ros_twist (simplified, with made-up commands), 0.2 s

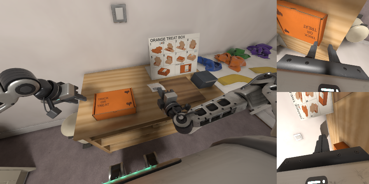R 401 -215 141, 98 -3 -21, -21 1 -98, 0. L 435 186 152, 31 -25 -92, 8 97 -23, 35. Base. Head -15 50. Camera 115 -20 517, 62 -17 -77, -26 -97 0

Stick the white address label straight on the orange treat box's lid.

right_twist: {linear: {x: 0.012, y: 0.285, z: -0.002}, angular: {x: 0.00, y: 0.00, z: 0.00}}
right_gripper: {position: 0.000}
left_twist: {linear: {x: 0.109, y: -0.132, z: 0.068}, angular: {x: 0.08, y: 0.35, z: -0.03}}
left_gripper: {position: 0.035}
cmd_vel: {linear: {x: 0.000, y: 0.000}, angular: {z: 0.00}}
head: {pan: 0.00, tilt: 0.00}
